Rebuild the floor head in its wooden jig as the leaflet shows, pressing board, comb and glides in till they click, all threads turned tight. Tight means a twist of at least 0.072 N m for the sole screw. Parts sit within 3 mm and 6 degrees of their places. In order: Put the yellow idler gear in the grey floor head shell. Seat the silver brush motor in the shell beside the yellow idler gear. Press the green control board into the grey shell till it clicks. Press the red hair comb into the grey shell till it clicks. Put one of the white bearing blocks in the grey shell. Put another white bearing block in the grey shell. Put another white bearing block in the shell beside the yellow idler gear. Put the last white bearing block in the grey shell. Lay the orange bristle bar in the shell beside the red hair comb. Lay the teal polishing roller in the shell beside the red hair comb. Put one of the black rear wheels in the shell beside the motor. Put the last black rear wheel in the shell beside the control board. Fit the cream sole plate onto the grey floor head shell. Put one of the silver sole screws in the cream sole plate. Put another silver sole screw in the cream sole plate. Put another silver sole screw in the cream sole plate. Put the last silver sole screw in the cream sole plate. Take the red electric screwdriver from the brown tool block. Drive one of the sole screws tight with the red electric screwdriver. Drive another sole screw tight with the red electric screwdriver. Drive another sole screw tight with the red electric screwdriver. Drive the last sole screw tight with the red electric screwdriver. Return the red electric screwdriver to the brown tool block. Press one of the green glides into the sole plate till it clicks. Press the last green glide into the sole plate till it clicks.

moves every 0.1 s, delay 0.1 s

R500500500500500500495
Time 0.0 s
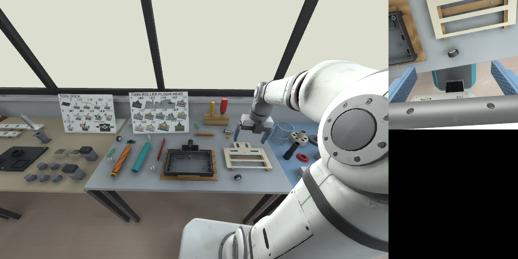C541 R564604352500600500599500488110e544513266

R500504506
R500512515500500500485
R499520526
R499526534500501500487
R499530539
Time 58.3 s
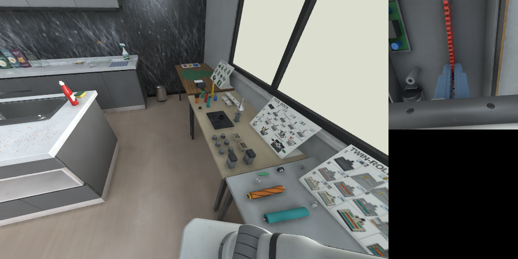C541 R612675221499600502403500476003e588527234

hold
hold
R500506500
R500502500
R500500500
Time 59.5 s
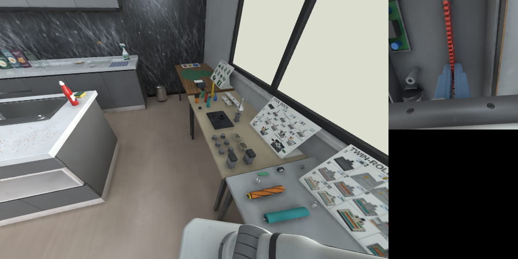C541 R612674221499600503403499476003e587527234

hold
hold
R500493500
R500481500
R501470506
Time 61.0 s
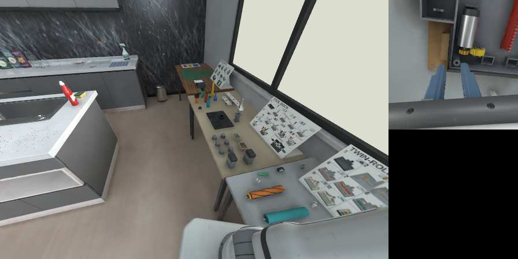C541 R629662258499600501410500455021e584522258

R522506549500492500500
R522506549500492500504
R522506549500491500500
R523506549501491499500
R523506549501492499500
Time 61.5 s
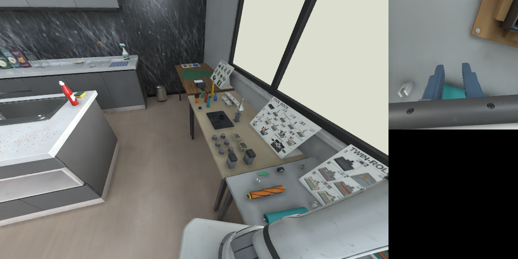C541 R641665284499600500418499442025e593528272

R521505546500492500503
R519505541500493500500
R515504533501495500500
R510502524501496500500
R507501514500497499500
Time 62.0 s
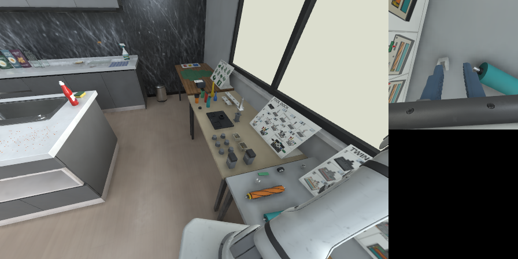C541 R651668306499600500427499432028e599535284

R503501506
R501500502
hold
hold
hold
R500507497500497500500
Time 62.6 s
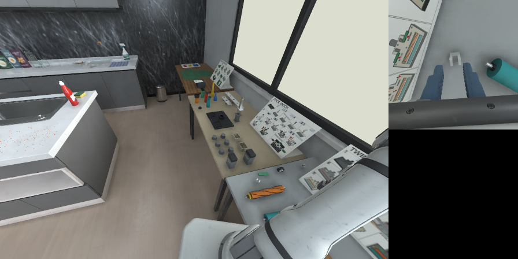C541 R653668310500600500428500430028e600536286

R500514496500495501500
R500516497500496501500
R500513499
R499507499
hold
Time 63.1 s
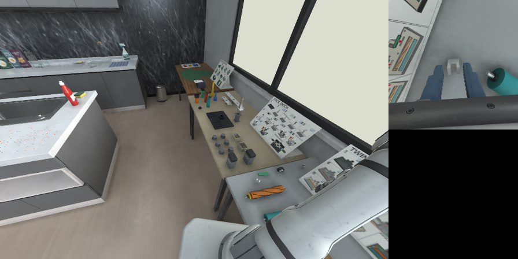C541 R653674309499600500432499426028e604539287

R500500500
R500500501500500500491
hold
hold
hold
R500499499500500500491
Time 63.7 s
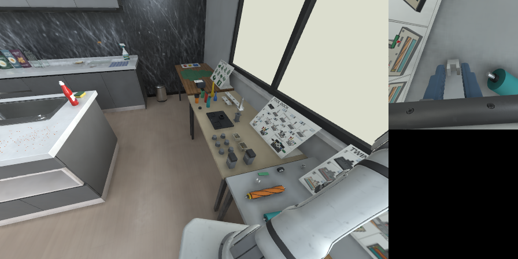C541 R653675309499600500432499426019e604540287

hold
hold
hold
R500500501500500500492
hold
R500500500
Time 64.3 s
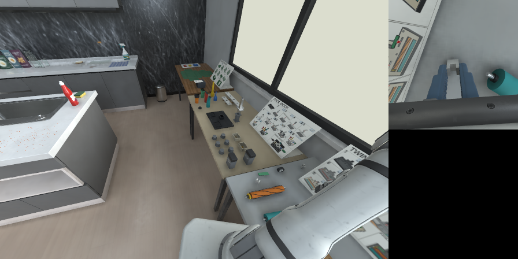C541 R653674309499600500432499426017e604540287

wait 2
R498491493500501500500
R496482483500502500500
R492480468499504500500
R489485456498507501500
R488488450497508501500
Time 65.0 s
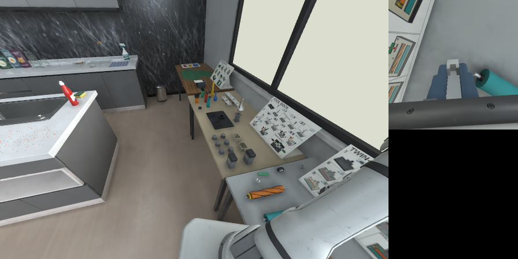C541 R651669302500600499430499429017e600535282

R488490448497507501500
R488490448497507501500
R488491448497508501500
R488490448497508500500
R487490448497508500500
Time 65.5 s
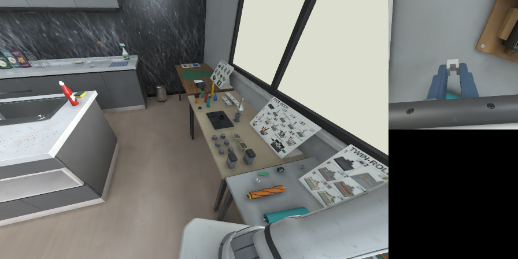C541 R645663275498600496421495439017e594528268

R487490448497508501500
R488491448497507501500
R488491449497507501500
R488491448497508500500
R488490448497508500500
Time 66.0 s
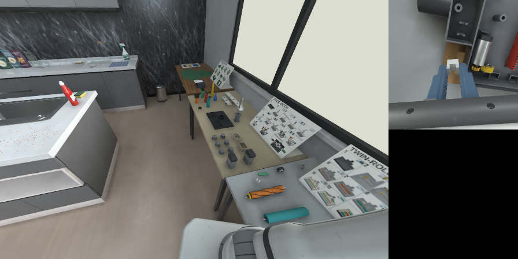C541 R638658247496600492413493451017e586523256

R489490448496507500500
R488490448496507500500
R488490448497508500500
R489490448497508500500
R489492448496508500500
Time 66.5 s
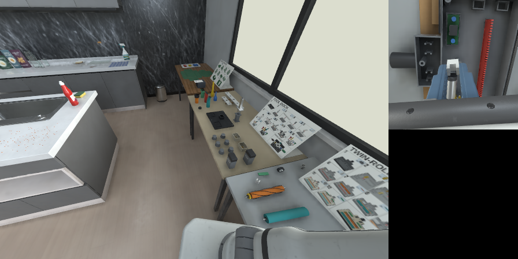C541 R631653220495599488407491465017e580521246

R489501450496507501500
R490512455497506501500
R494524470498504500500
R497532486
R500529496
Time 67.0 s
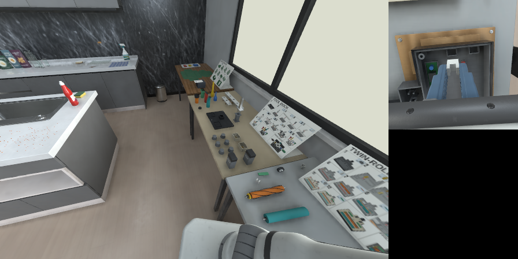C541 R625656197493599485403489476017e581524235

R501521499
R500511500
hold
hold
R500500500
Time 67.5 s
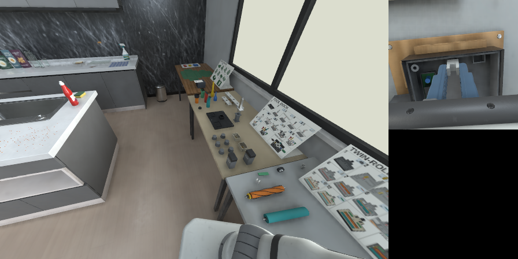C541 R625666195493598484403489476017e588528231

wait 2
R500505501
R499509501
R499508501
R500504500
R500502500
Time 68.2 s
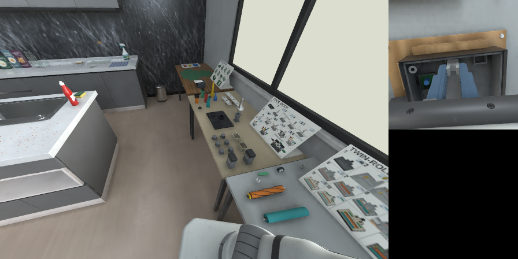C541 R625669196493598484403489476017e590530230

R501502500
R501501502
R502500503
R501501502502500499500
R501501500504500498500
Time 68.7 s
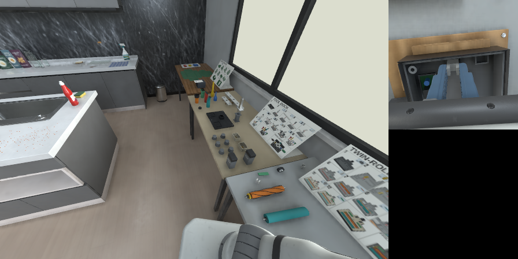C541 R625670196493598484403489477017e591530230

R500502500506500497500
R500502499508500497500
R499502499508500497500
R499503499507500497500
R500504499505500497500
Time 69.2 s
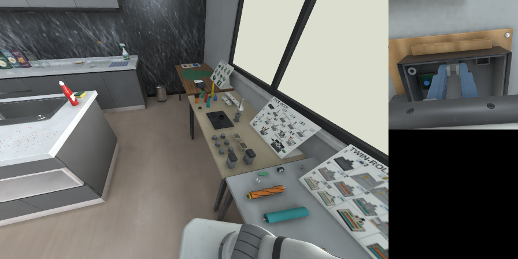C541 R625670196497600495403496476017e589530226

R500506499
R500504499501500499500
hold
hold
hold
